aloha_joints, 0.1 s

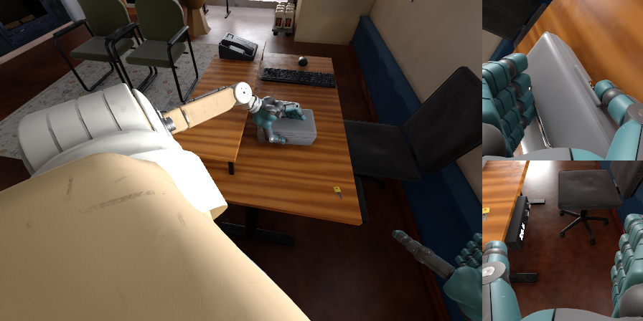R joints 8 10 96 54 -58 43, 596 -122 83, 61 62 -49, 69 -72 -4, 156, tips 0 -96 181, 43 93 184, 14 93 184, -14 93 184, -43 93 184. L joints 3 51 82 87 -49 -13, 574 466 86, 67 -39 -63, -74 -26 -62, 91, tips 0 61 181, 43 -57 184, 14 -57 184, -14 -57 184, -43 -57 184. Torso joints 520. Camera 65 65 661, 34 50 -79, 83 -56 0
[0.060, 0.888, 1.438, 1.522, -0.849, -0.235, 0.58, 0.000, 0.061, 0.181, 0.043, -0.057, 0.184, 0.014, -0.057, 0.184, -0.014, -0.057, 0.184, -0.043, -0.057, 0.184, 0.146, 0.179, 1.675, 0.937, -1.012, 0.747, 1.00, 0.000, -0.096, 0.181, 0.043, 0.093, 0.184, 0.014, 0.093, 0.184, -0.014, 0.093, 0.184, -0.043, 0.093, 0.184, 0.520]

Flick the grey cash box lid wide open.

[0.059, 0.888, 1.438, 1.522, -0.850, -0.234, 0.48, 0.000, 0.059, 0.181, 0.043, -0.057, 0.183, 0.014, -0.057, 0.183, -0.014, -0.057, 0.183, -0.043, -0.056, 0.184, 0.146, 0.179, 1.675, 0.937, -1.012, 0.747, 1.00, 0.000, -0.096, 0.181, 0.043, 0.093, 0.184, 0.014, 0.093, 0.184, -0.014, 0.093, 0.184, -0.043, 0.093, 0.184, 0.520]
